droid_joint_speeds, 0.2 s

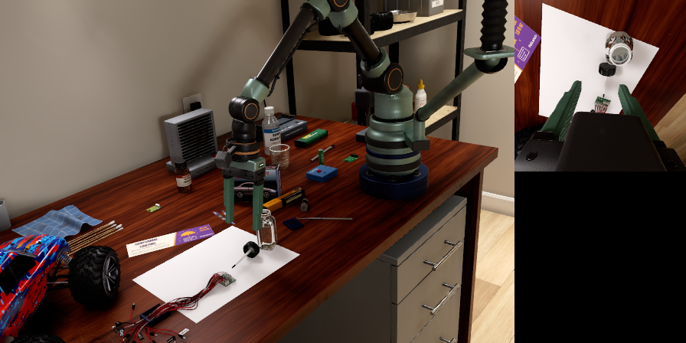R joints -36 33 98 41 159, 387 279 87, 12 8 -99, -83 55 -5, 56. Camera 330 1214 579, 2 -92 -38, -99 2 -10

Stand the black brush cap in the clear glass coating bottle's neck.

[0.01, 0.17, 0.05, -0.23, -0.02, 0.30]
